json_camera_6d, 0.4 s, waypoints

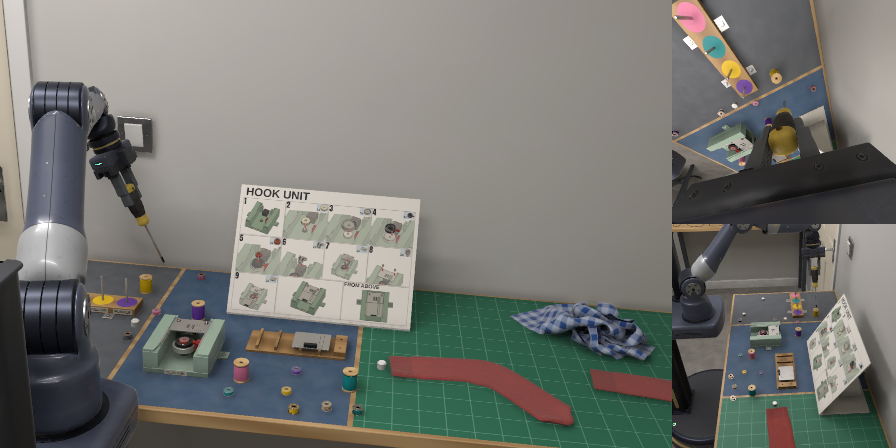R -463 -60 1678, 32 88 36, 22 -44 87, 31. Base. Camera 814, 6 -93 -36
{"arm": {"position": [-0.463, -0.060, 1.678], "rotation": [-0.921, 0.199, 0.333, 0.220, -0.439, 0.871], "gripper": 0.031}, "base": [0.000, 0.000, 0.000]}

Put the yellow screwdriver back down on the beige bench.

{"arm": {"position": [-0.504, -0.045, 1.750], "rotation": [-0.876, 0.280, 0.392, 0.234, -0.464, 0.855], "gripper": 0.021}, "base": [0.000, 0.000, 0.000]}
